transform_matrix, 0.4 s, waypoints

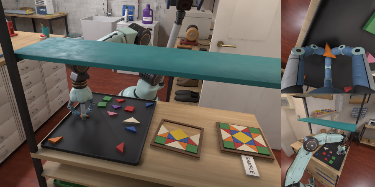R 68 -567 12, 0 0 -100, 83 56 0, 20, tips 0 -18 133, 15 9 133, -16 9 133. Base. Camera 776 -973 547, -59 66 -47, 73 69 4
matrix: -0.563 0.826 0.000 0.068 0.826 0.563 0.003 -0.567 0.002 0.002 -1.000 0.012; gripper: 0.020; thumb: 0.000 -0.018 0.133; index: 0.015 0.009 0.133; middle: -0.016 0.009 0.133
base: 0.000 0.000 0.000

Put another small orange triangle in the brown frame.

matrix: -0.563 0.827 0.009 0.068 0.827 0.563 0.005 -0.567 -0.001 0.010 -1.000 0.020; gripper: 0.004; thumb: 0.000 -0.015 0.131; index: 0.010 0.006 0.129; middle: -0.010 0.006 0.129
base: 0.001 0.001 -0.001
